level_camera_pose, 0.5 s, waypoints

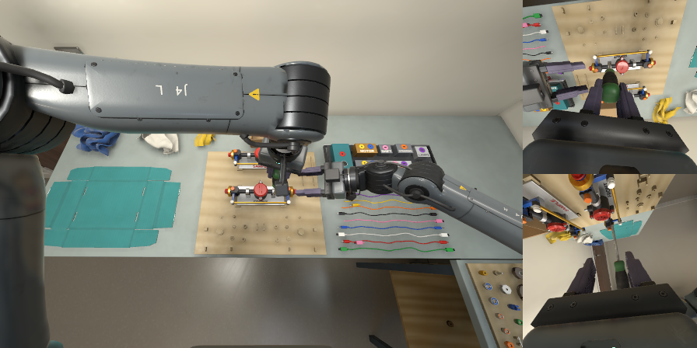R 118 541 212, -89 45 11, -12 0 -99, 55. L 45 459 205, 0 100 1, -96 0 28, 28. Base. Head 0 66. Camera 763, 0 91 41, 100 0 0
R530635303411545511488500401055 L511615301500600501404500528028 B500500500 E500500

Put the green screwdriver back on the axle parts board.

R522624299402505518482499402055 L512615301500600500402500518000
